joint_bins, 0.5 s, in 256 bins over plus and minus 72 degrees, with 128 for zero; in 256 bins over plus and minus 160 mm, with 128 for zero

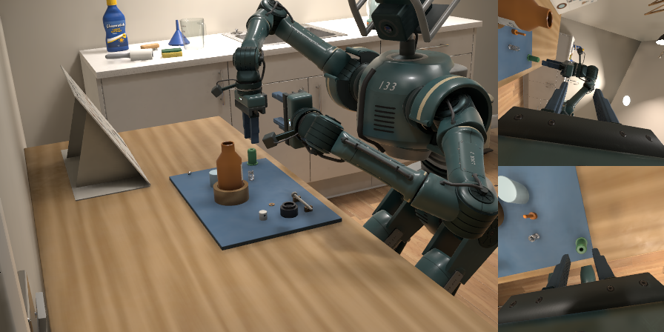R joints 136 40 -125 115 -59 75 -120, 395 -171 90, 1 1 -100, 0 -100 -1, 42. L joints 58 57 -41 113 146 -47 36, 418 88 236, 4 -100 1, 2 1 100, 48. Torso joints 266. Base. Camera 913 1302 613, -30 -88 -36, -94 35 -6

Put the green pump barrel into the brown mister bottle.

125 128 127 129 125 126 129 97 128 128 128 128 128 128 128 112 128 128 128 128
